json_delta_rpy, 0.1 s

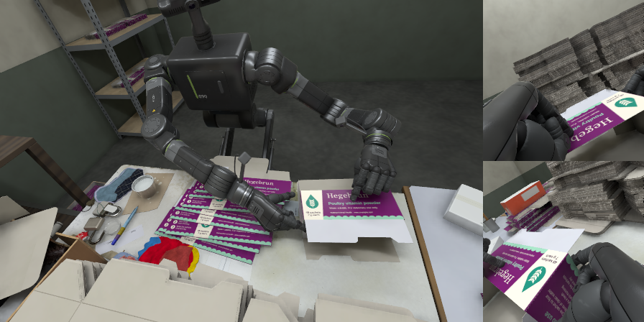R 519 376 57, -42 78 -47, 88 48 0, 72, tips 15 -12 123, 15 107 123, 7 43 74, -10 40 66, -21 39 60. L 482 500 98, 62 -28 -74, -77 -3 -63, 0, tips 21 -44 80, 17 -47 124, 6 -44 74, -10 -40 66, -22 -39 60. Camera 880 389 580, -68 -28 -67, -26 96 -14

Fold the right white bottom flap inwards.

{"right": {"position": {"x": 1.7, "y": -0.6, "z": -0.4}, "grip": 0.73}, "left": {"index": {"index_x": 0.1, "index_y": -1.3, "index_z": -0.1}}}
